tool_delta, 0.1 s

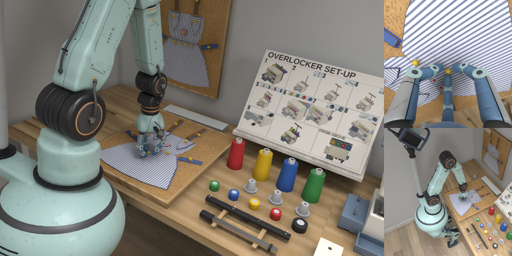R -87 648 970, 0 100 0, -100 0 5, 21, tips 0 -19 146, 16 9 147, -16 9 146. Base. Camera 668, 5 49 87, 100 -9 0

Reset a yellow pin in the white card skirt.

R500500501500500500499t500502500i498499500m502499500 B500500500
